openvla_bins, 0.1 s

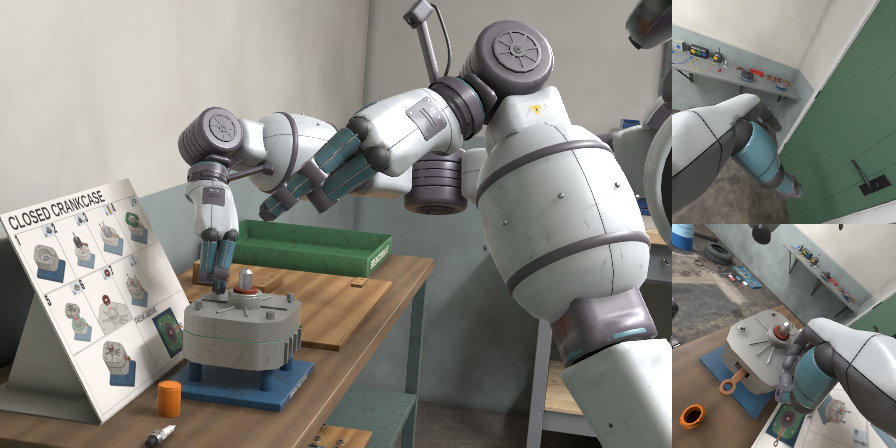R -184 103 1643, -7 98 17, 11 17 -98, 0, tips 24 43 133, 27 72 136, 9 55 93. L -43 -29 1008, -82 52 23, 14 -20 97, 68, tips 21 2 153, 21 -118 155, 9 -54 93. Base. Camera 1380, 7 -98 -17

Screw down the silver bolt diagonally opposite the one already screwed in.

128 128 128 127 147 132 0 128 129 128 128 130 128 128 128 128 128 128 128 128 128 128 145 128 128 128 128 128 128 128 128 128 128 128 128
